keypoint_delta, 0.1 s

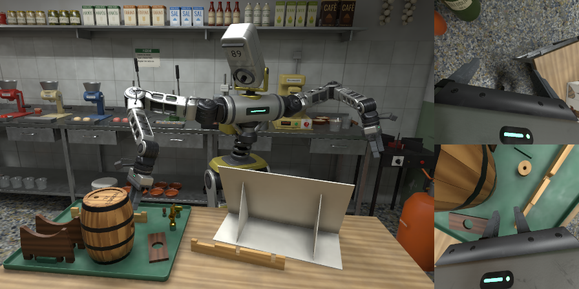R -296 500 883, -28 94 -21, -61 0 80, 31. L 719 372 1150, 29 93 -23, -62 0 -79, 110. Base. Camera 1403, 0 29 96, 100 -2 0

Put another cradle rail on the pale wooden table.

R467500510477500512500500525 L500500500 B500500500
